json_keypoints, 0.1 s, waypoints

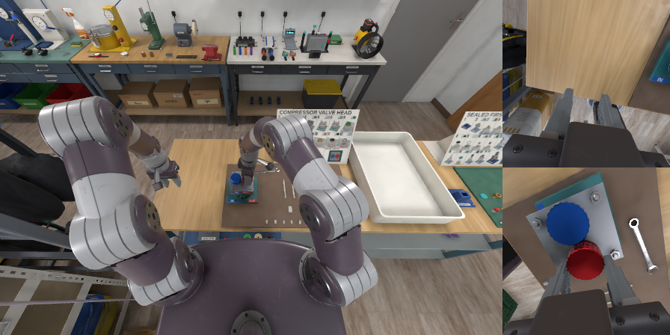R 457 10 150, -1 0 -100, 98 -20 -1, 49. L 388 319 216, 2 0 -100, 4 -100 0, 37. Base. Head 0 55. Camera 15 1 861, 57 0 -82, 0 -100 0
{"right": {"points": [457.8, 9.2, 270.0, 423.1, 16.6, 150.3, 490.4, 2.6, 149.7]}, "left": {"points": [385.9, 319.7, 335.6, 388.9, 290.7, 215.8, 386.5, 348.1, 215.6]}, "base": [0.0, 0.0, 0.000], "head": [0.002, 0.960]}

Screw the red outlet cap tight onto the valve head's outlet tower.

{"right": {"points": [453.7, 10.9, 269.1, 428.0, 29.1, 149.4, 477.6, -6.0, 148.8]}, "left": {"points": [385.7, 320.0, 335.6, 388.5, 291.1, 215.6, 386.6, 348.5, 215.5]}, "head": [0.000, 0.960]}
